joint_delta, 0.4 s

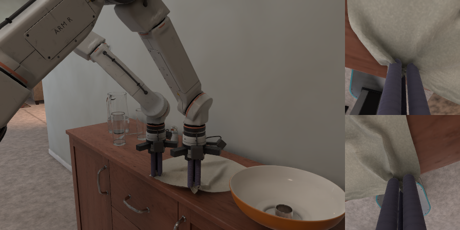R joints 137 2 2 101 5 -42 -8, 607 -238 52, 0 0 -100, 41 -91 0, 9. L joints 122 -10 30 82 -16 -54 93, 616 -40 13, 0 1 -100, 54 -84 0, 11. Torso joints 682. Camera 47 -792 457, 63 74 -24, 76 -65 0

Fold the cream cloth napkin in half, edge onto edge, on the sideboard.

R501500500500500499500496 L495504506500489499509493 T499
